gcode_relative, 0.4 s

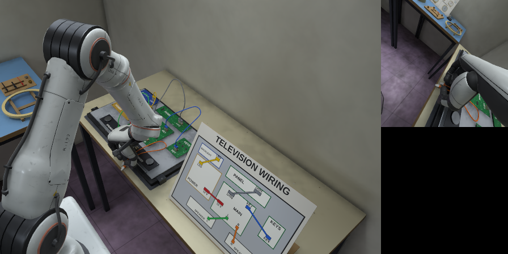R 422 347 32, -1 0 -100, -12 99 0, 7, tips 24 46 154, 25 87 157, 9 62 105, -14 57 94, -31 55 84. Base. Camera 88 -459 967, 46 58 -67, 78 -62 0

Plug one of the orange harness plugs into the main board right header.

G91 G1 X-6.0 Y-1.3 Z-6.8 A0.6 B-3.5 C-0.1 S6.8
